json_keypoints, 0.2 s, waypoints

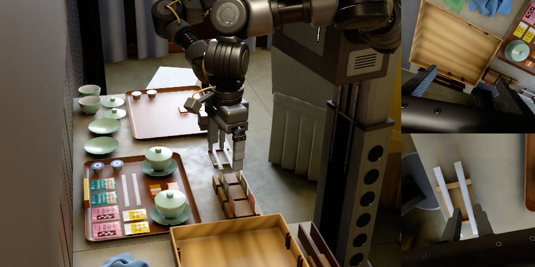R 363 -89 53, 0 0 -100, 98 -20 0, 24. L 564 387 345, 0 0 -100, 0 -100 0, 110. Base. Camera 1005 1289 949, -34 -80 -49, -92 39 0
{"right": {"points": [362.8, -88.5, 173.4, 341.1, -84.2, 53.4, 384.6, -93.2, 53.4]}, "left": {"points": [563.6, 386.8, 465.0, 563.6, 321.8, 345.0, 563.7, 451.8, 345.0]}, "base": [0.0, 0.0, 0.000]}

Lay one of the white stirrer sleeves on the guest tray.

{"right": {"points": [363.0, -88.1, 158.2, 342.7, -84.3, 38.2, 383.2, -92.8, 38.3]}, "left": {"points": [563.6, 386.5, 465.1, 563.7, 321.5, 345.1, 563.8, 451.5, 345.1]}}
